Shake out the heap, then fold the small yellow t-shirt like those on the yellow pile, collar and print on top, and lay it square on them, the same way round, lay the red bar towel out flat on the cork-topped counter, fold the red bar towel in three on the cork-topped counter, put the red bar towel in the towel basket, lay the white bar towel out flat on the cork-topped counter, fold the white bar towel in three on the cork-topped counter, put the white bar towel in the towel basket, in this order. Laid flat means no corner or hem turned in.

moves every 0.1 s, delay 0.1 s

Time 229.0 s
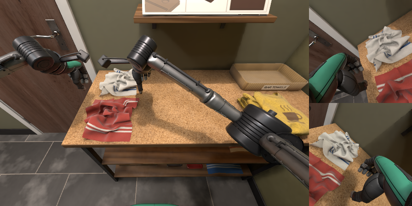C547 R483587357499600507483493598047t515512624i521574625m504575625r488575622l472579609e559569293 L428587355499600504519504402030t516474624i521430625m504429625r487427621l472425609e381546262 E500538

R491513506499499500500i500495499l500498500 L502513503500488500500
R492513506499499500500t500499500i500499500 L501514503499488500500
R493514505499499500500t500499500i500499500 L501514503499488500500
R492514504499499500500t501512498i500495499m500497499 L502514503499488500500
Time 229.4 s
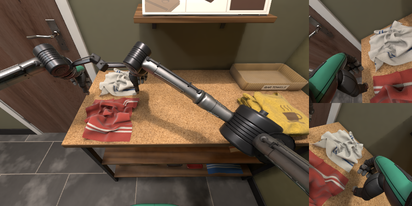C547 R479593360500600505482495598038t515519624i521571625m504573625r488573622l472575609e556570293 L429593357499600503537503407036t515479624i521428626m504428626r487427621l472425609e385549266 E500538

R493515504499499500500t500502500i500501500m499500500 L502515503499489500500
R493515504499499500500t500505500i500499500m500499500 L502516502500489500500
R493516504499499500500t499496501i500504501m500501501 L502516502500489500500
R495516504499499500500 L502515502500490500500
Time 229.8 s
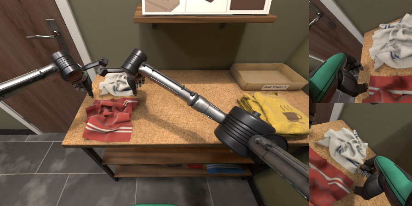C547 R476600362500600503480498598032t516524624i521570625m504572625r488573622l472575609e552571292 L430600358499600502553502415036t515479624i521428626m504428626r487427621l472425609e388553270 E500538

R496513503 L501513501499492500500
R497509501500499500500 L501510500499495500500
R499504500
L501501500500499500500
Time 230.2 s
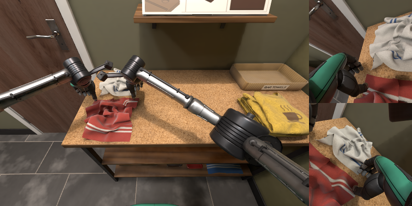C547 R474605363500600502479499598035t515522624i521572626m504572626r488573622l472575609e551571291 L430605359499600501561501421036t515479624i521428626m504428626r487427621l472425609e391555272 E500538

hold
hold
hold
hold
L500499500
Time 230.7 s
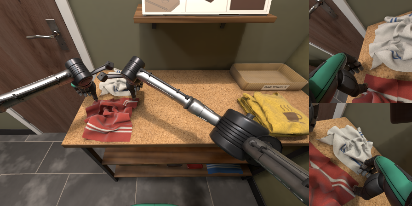C547 R474605363500600502479498598035t515522624i521572626m504572626r488573622l472575609e551571291 L430605359499600501562501421036t515479624i521428626m504428626r487427621l472425609e391555272 E500538

L500499501
Le499496501
hold
hold
hold
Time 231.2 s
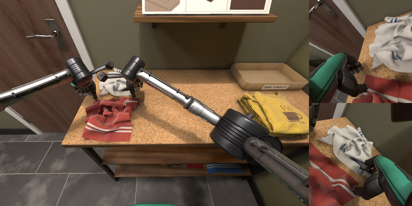C547 R474605363500600502479498598035t515522624i521572626m504572626r488573622l472575609e551571291 L430605359499600501562501421036t515479624i521428626m504428626r487427621l472425609e391554273 E500538

R500502500t500502500i500499500m500499500r500496500l500496500 L500501499t500497500i500502500m500501500r500503500l500504500
R500504500t501510498i500494499m500497499 L500504499t501489498i500506499m500503499
R500506500t500502500i500497500m500497500r500498500l500499500 L500507500t500496499i500503499m500502499
R500507500t500507499i500496499m500497499r500499500l500499500 L501508500t501490498i500506499m500504499
R501508500t501516496i500492498m500495499l500499500 L501508499t500504501i500498501m500501501
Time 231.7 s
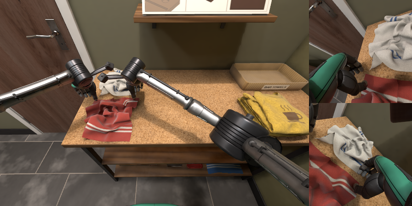C547 R474607363500600502479498598027t516527624i521568625m504569625r488569622l472572609e551572291 L430607359499600501562501421026t515472623i521432625m504430625r488430621l472428609e391554273 E500538

R501508500t500502500i500498500m500499500 L500508499i500498501m500500501
R501508500t499493502i500503501 L500508500
R500508500 L500507500
R500507501 L500506500
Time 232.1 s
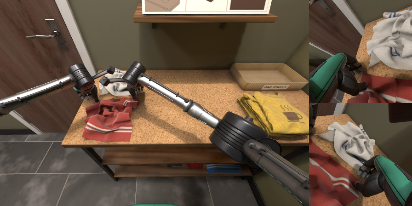C547 R475610363500600502479498598023t515529624i521567625m504568625r488569622l472571609e551573290 L430611359499600501562501421029t515475624i521431626m504431626r488430621l472428609e391556273 E500538

R500505500t500498500 L500504500
L500502499
hold
Rt501498500 L500502500t500501500
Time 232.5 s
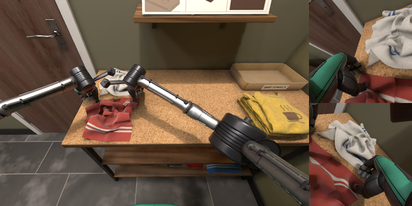C547 R474612363500600502479498598026t515527624i521568625m504568625r488569622l472571609e550574290 L430612359499600501562501421029t515475624i521431626m504431626r488430621l472428609e391556273 E500538

hold
Rt501502500i500497500m500498500r500497500l500497500 Lt500498501i500504500m500503500r500502500l500503500
Rt500504500i500495500m500495500r500495500l500495500 Lt500496501i500506500m500505500r500504500l500505500
Rr500495500l500495500 Lt500496500i500506500m500506500r500504500l501505500
Rt500504500i500495500m500495500r500495500l500494500 Lt500494500i500506500m500506500r500504500l501505500
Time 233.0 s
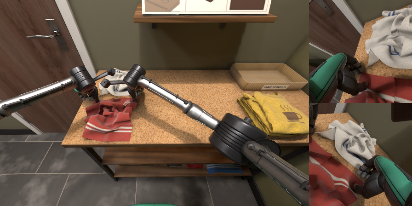C547 R474612363500600502479498598023t515527624i521566625m504566625r488566622l472568609e550574290 L431612359500600501562501421025t515474625i521434626m504433626r488432621l472431609e391556273 E500538

Rt500504500i500495500m500495500r500495500l500494500 Lt500494500i500506500m500506500r500504500l500505500
Ri500495500m500495500r500495500l501494500 Lt500494500i500507500m500506500r500504500l500505500
Rt500504500i500495500m500495500r500495500l501494500 Lt501493500i500507500m500506500r500504500l500505500
Rt500504500i500495500m500495500r500495500l500494500 Lt501493499i500507499m500506499r500504500l500505500
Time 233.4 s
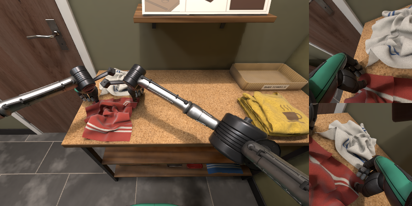C547 R474612363500600502479498598012t515532624i521559625m504559625r488559622l472560609e550574290 L431612359500600501562501421011t514468625i521443626m504442626r488438621l472438609e391556273 E500538

Rt500504500i500495500m500495500r500495500l500494500 Lt501493499i500507499m500506499r500504500l500505500
Rt500505500i500494500m500495500r500495500l500494500 Lt500493499i500506499m500505500r500504500l500505500
Rt501505500i500494500m500494500r500495500l500494500 Li500505499m500505500r500504500l500505500
Rt500507500i500494499m500493499r500495500 Lt500494500m500505500r500505500l500505500
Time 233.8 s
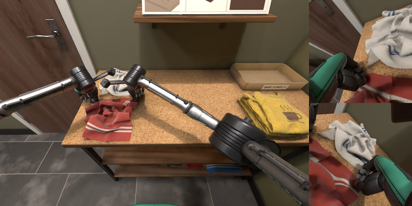C547 R474612363500600502479498598005t515534625i521553626m504555626r488553622l472553610e550574290 L431612359500600501562501421000t514463625i521449626m504448625r488443621l472445609e391556273 E500538

Rt500503499i500494498m500492498r500495500 Lt501492498i500505499m500502499r500506500l500506500
Rt500511497i500494498m500495497 Lt502479492i499512495m501505497r500508500
Rt502523491i499488495m501493496 Lt504467484i497519491m501509495
Rt504535484i498482492m501492495 Lt505464481i497520490m501511494r500504500
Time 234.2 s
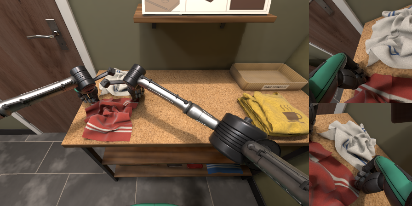C547 R474612363500600502479498598000t515536625i521549625m504549626r488548622l472549610e550574290 L431612359500600501562501421000t514462625i522451625m504450625r487449622l472451609e391556273 E500538

Rt504535482i497481490m501491495 Lt505469483
Rt504530484i497481491m501491495 Lt506475486m502509495
Rt506525486
hold
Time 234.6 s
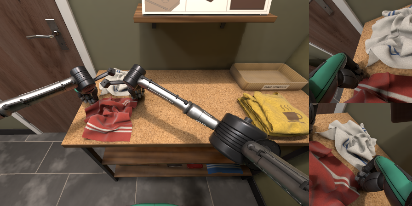C547 R474612363500600502479498598000t513547622i521548625m504547624r488547622l472549610e550574290 L431612359499600501562501421000t513451621i521455624m505450625r487453622l472451609e391556273 E500538

hold
hold
hold
R500496500e502496503 L500497499
R500492499 L500493499
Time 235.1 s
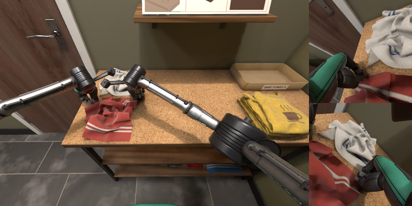C547 R475612363500600502479498598000t513547622i521548625m504547624r488547622l472549610e551573290 L431611359499600501562501421000t514452622i521455624m508449626r487453622l472451609e391556273 E500538

R500489499 L500489499
R500488498 L500488498
R500487498 L500488498
R500489498 L500490499
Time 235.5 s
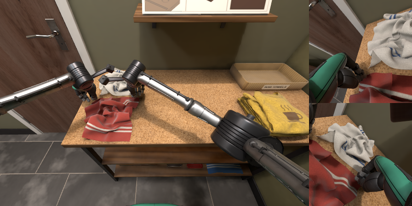C547 R475607362500600502479498598000t513547622i521548625m504547624r488547622l472549610e551572291 L430607358499600501562501421000t514452622i521455624m508449626r487453622l472451609e391555272 E500538

R500494499 L501494499
Rt505522488i498484492m500495497r500502500 Li498513493m497510494r500496500l500496500
Ri498486493r500504500l500503500 L500499500
Rt506525486i498484491r500503500
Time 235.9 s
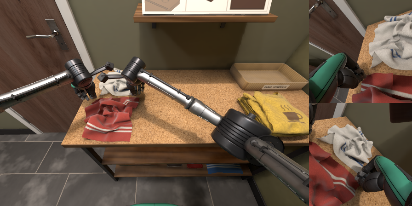C547 R475605362500600502479498598000t513547621i521549625m503547624r488549622l472550610e552571291 L431605358499600501562501421000t512451621i521455624m503450625r487450622l472449609e390554272 E500538

Rt506524487i498485493r500502500l500503500 Lt506477487i498512493m501509495l500498500
Rt504510495i499496498m501503499r499508501l499508501 Lt505491495i500499499m501500498r499492501l499492501
Rt502482503i501517502m501522503r498521502l498520502 Lt503518504i502481503m500483502r499479501l499480502
Rt502470504i499530501m500531502r500528500l500528500 Lt502536505i501467503m500474502r500474501l499476501
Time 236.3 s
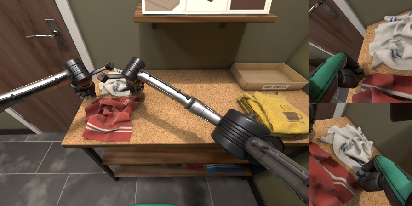C547 R475605362500600502479498598000t514548621i522554626m503553624r487559623l471561611e552571291 L430605358499600501562501421000t513450620i522451624m503446625r487441623l471439611e390554272 E500538

Rt501465504i500524500m500524502r501520499 Lt503534505i501470502m500477501r501483499l501478499
Rt500476501i499517499m501513499l502511498 Lt501525500i498482499m502488498r501490499
Ri499507499m501507499r500505499l501505499 Li498492499m501492499r500493499l502493498
Ll501497499
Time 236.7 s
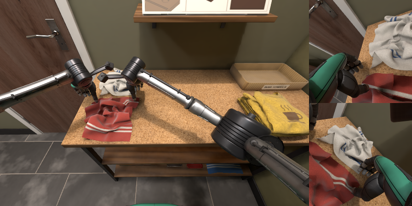C547 R475605362500600502479498598049t515514625i522579626m504578626r488579622l472582610e552571291 L431605358499600501562501421048t515485625i522421626m504423625r487422622l472418610e390554272 E500538

Rr500503500 Lt500502500m500496500r500497500
hold
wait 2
R500499500500499500500t500504500i500497500m500497500r500497500l500498500 L500500500500504500500t500496500i500503500m500503500r500503500l500503500
R500500500500497500500t500506500i500495500m500495500r500495500l500496500 L500500500500509500500t500494500i500505500m500505500r500505500l500506500
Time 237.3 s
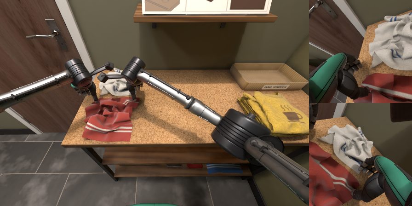C547 R475605362500600502479498598055t515512624i521581626m504582625r487582622l472584610e552571291 L431605358499600501561501421055t515488624i521418626m504418625r487418622l472416609e390554272 E500538

R499500499500496500500t500505500m500495500r500495500 L499500499501514500500i500505500m500505500r500505500
R499500499500496500500t500504500m500499500l500497500 L499500499501516500500t500496500i500505500m500505500r500505500l500504500
R499500499500495500500t501513498i500493499m500497499 L499500499500517500500t501492499i500504499m500502499r500506500l500505500
R500501499500495500500t500503500i500497500m500499500 L499500500500516500500t500499500i500502500m500502500r500502500l500502500
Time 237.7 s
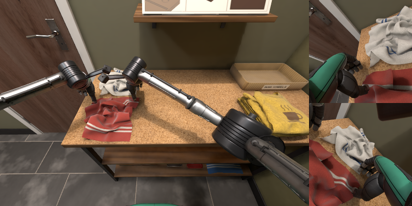C547 R474605362500600502474498596045t515517624i521577626m504577625r487577622l472580610e552571291 L430606358499600502546502411044t515482624i521424626m504424625r487423622l472422609e387553268 E500538

R500501499500496501500t500497500i500501500 L499500500500514500500t500494499i500504499m500502499r500504500l500504500
R500501499500497501500 L500501499500514500500t500502500i500500501m500501500r500499500l500499500e494493493
R500501499500497500500 L499502499500513500500i500499500
R500502499500497500500 L499501500501511499500t500503501
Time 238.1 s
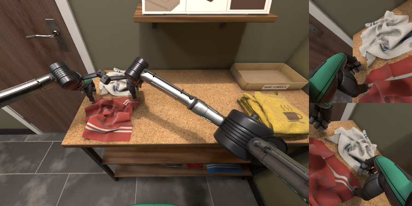C547 R474606361499600502468498595042t515519624i521575625m504577625r487577622l472579610e553572291 L430606358499600501524501403036t515477624i521428625m504426625r487427622l472425609e384551265 E500538

R500502499500498500500 L499502500500510499500
R500502499500498500500 L500501500500509500500
R500503499 L500502499500508500500
R500504499500499500500 L500504499500507500500
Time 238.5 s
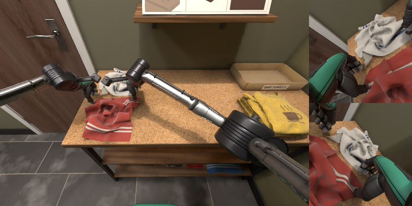C547 R474607361500600502464498593044t515518624i521576625m504577625r487577622l472579610e554573291 L430607358500600502507502400040t515480625i521426625m504426625r487426622l472424609e383550262 E500538

R500505500500499500500 L500505499500507500500
R500506500 L501507498500506500500
R500508499500499500500 L501508497500505500500
R500508499 L501508497500504500500
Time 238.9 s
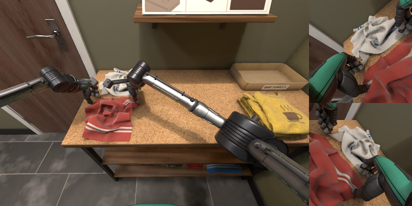C547 R474609361500600502463498593044t515518624i521576625m504577625r487577622l472579610e554573290 L430609357500600502498502400040t515480625i521426625m504426625r487426622l472424609e382550261 E500538

R500507499 L501507498500503500500
R499505499 L501505498
L500503499500501500500
R500502500
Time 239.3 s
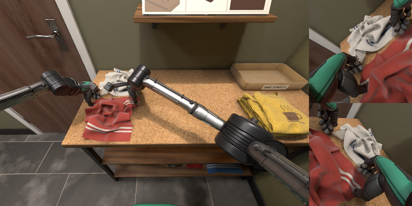C547 R474612361500600502462498593043t515518624i521576625m504577625r487577622l472579610e554574290 L431612357500600502494502400039t515480624i521426625m504426625r487426622l472424609e382551261 E500538

hold
Lt500501500
Rt500502501i500497500m500497500r500497500l500498500 Lt500497500i500502500m500502500r500503500l500503500
Rt500508500i500492500m500492500r500491500l500493500 Lt500491500i500508500m500508500r500509500l500509500
Rt500511500i500488500m500488500r500488500l500489500 Lt500488500i500511500m500511500r500513500l500513500
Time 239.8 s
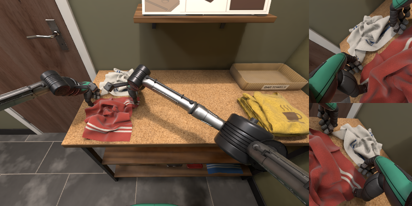C547 R474612361500600502462498593043t515518624i521576625m504576625r487577622l472578610e554574290 L431612357500600501493501400039t515480624i521426625m504426625r487426622l472424609e382551261 E500538

Rt501512500i500488500m500488500r500487500l500489500 Lt500488500i500512500m500511500r500511500l500511500
Rt501511500i500494500m500493500r500494500 Lt501493499i500503500m500501500r500504500l500504500
Rt501504500i500495500m500495500r500495500l501494500 Lt502481493i500509497m500504498r500503500l500503500
Rt500504500m500497500 Lt504470487i500515494m500508497r500504500l500504500
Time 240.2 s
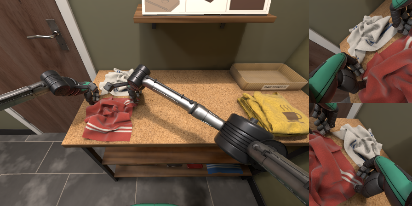C547 R474612361500600502462498593017t515530625i521562626m504562625r487563622l472565610e554574290 L431612357500600502493502400016t515467624i521438625m504437625r487439622l472437609e382551261 E500538

Rt501506498i500496499m500498499r500495500l500494500 Lt504472487i499516494m501510497
Rt502520494i499490497m500495498r500494500l500494500 Lt503480491
Rt503529488i499485494m500492497 L500503499
Rt502523491 Li500514495r500501500l501501500
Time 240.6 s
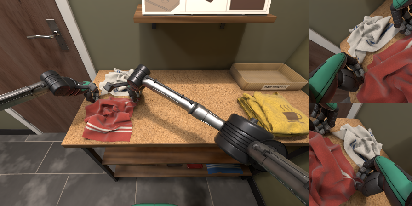C547 R474612361500600502462498593002t516540622i521556624m504559624r487557622l472558610e554574290 L431612357500600502493502400000t515455620i520441624m505440624r487443622l472441609e382551261 E500538

Rt502515493i499491496m500495498r500498499l500498500 Lt503485493i500513496m500507498r500502500
Rt501511496i499492498m500496499 Lt503488495i500512496m500506498l500502500
Rt501507498i500494498m500497499r500498500 Lt502491497i499510497
Rt501503500i500495499m500498500l500499500 Lt502494498i500508498m500505499r500501500
Rt500501500i500496499r500498500l500498500 Lt501497499i500506498m500504499l500501500
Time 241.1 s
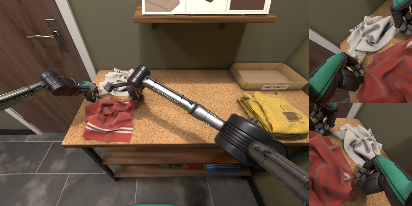C547 R474612361499600502462498593000t515541622i521556625m504557625r487554621l472556610e554574290 L431612357500600502493502400000t515455621i521441625m505441625r487445622l472443609e382551261 E500538

Rt500500501i500497499 Lt501499500i500504499m500503500r500501500
Rt500499501i500498500 Lt501500501i500503500m500502500
Rt500498501m500499500 Lt501501501i500501500
Rr500499500l500499500 Lt501500500r500501500l500501500
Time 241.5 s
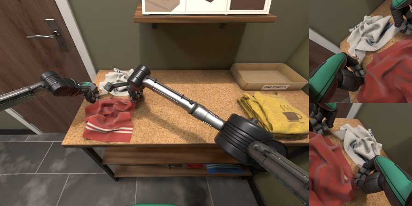C547 R474612361499600502462498593001t516540623i521556625m504557625r487552621l472554610e554574290 L430612357500600502493502400003t515461623i521443625m505442625r487446622l472444609e382551261 E500538

Rm500499500 Lr500502500l500502500
Rt500498501r500499500 Lt500501500
Rt500505498i500495498m500497499r500499500 Lt501494498i500504499m500503499
Rt502516494i499489496m500494498l500499500 Lt502483494i499509497m500505498
Rt503527487i499484493m501491496 Lt503472487i499514494m500508496
Rt504529485i499483492m501491496 Lt503476487i499513494
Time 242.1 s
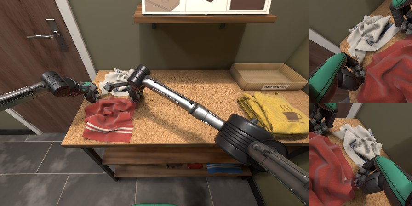C547 R474612361499600502462498593000t516541623i521555625m504555625r487550622l472552610e554574290 L431612356500600502493502400000t516454621i521446624m505446624r487448622l472446609e382551261 E500538

Ri499482492r500499500 Lt504480489i499514494m500505498
Rm500492496 Lr500501500l500501500
Ri494485493m500491496l501499500 Lt501511505i501499501m500498502r500503500l500502500
Rt503520489i494492497r500499500 Lt501507505i502502501m500502502r500505500l500505500
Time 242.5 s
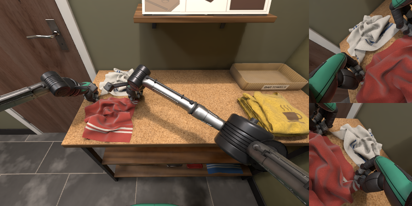C547 R474612361499600502462498593000t515552619i524547622m503555625r487550622l472552610e554574290 L431612356500600502493502400000t514451620i520444625m504446624r487449622l472447609e382551261 E500538

Ri495492496 Lt501505504i501503500
Rt506515492i498489495r500499500l500499499 Lt501502502i500505500m500504500l501503500
R500498500i499488494r500499500 L500500499t501500501i500507499m500506499
R500495500 L500497499t501499501m500506499
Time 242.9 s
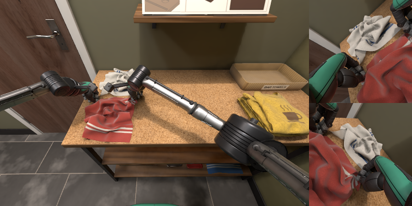C547 R474612361500600502462498593000t512555618i519548623m502553625r487548622l473550609e554574290 L431612356500600502493502400000t514454624i522446626m504448626r487453622l472451609e382551261 E500538

R500491500m502492496l500499500 L500493500i499507498m500503499
R500489500t506514492i500487494 L500489500t502487495i498511496m501505497
R500487499m502491496 L500487499t503474487i498517492m501508495
R500486497 L500486498t505465482i497523489m501512494
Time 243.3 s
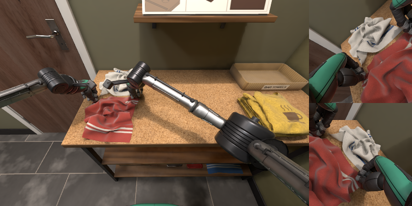C547 R474608361500600502462498593000t512555618i520548623m502553625r487548622l473549609e554573290 L431608356500600502493502400000t515453624i523448626m504450626r487453622l473451609e381550260 E500538

R500489498r500499500 L500489498t504468483i496522490
Lt504472485i494517492
R500499500
Rr500503500l500504500 Li497519491
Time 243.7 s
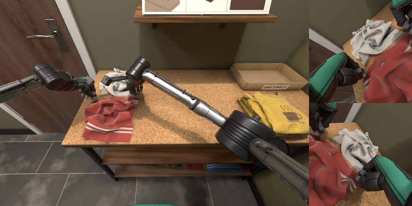C547 R474605360500600502462498593000t512555618i519548623m502553625r487547622l473549609e555572291 L430605355500600502493502400000t514448623i523451625m505450626r487453622l473451609e381549260 E500538

Lt501507502i499500500m499501499r500498500l500499500
Rr500503500 Lt501509502i499499500m499500499r500496500l500496500
hold
Lt502503500i499502499
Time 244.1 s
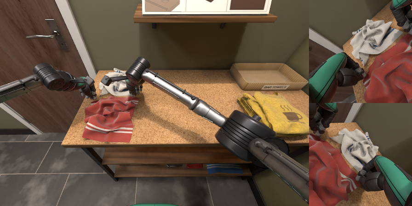C547 R474605360500600502462498593000t512555618i519548623m502553625r487551622l473553609e555572291 L430605356500600502493502400000t513451623i522449626m504450625r487449622l473448609e381549260 E500538

Lt503490495i498509496m501504497
Lt504484493i498512495m501506497
Lt505480489i498514493m501507496
Lt505480490i498513494
Lt504485492i497510495
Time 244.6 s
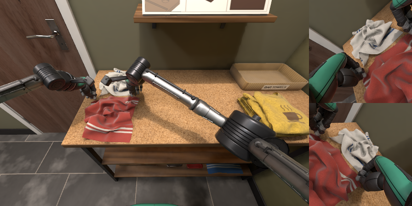C547 R474605360500600502462498593000t512555618i519548623m502553625r487551622l473553609e555572291 L431605356500600502493502400000t515448621i524453624m504449625r487449622l473447609e381549260 E500538

Lt503483491i496510495
Lt503485492i495509496
Lt504483491i496511495m501508496
Lt503484491
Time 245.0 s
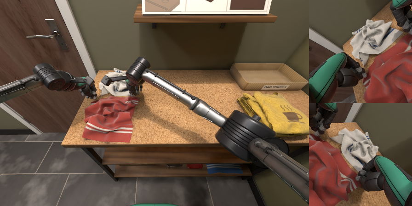C547 R474605360500600502462498593000t512555618i519548623m502553625r487551622l473553609e555572291 L431605356500600502493502400000t514447621i522452625m504449625r487449622l473447609e381549260 E500538

Lt505485492m501508496
Lt506482491
Lt507481490i501512494
Lt507482491
Lt506483491i500511495
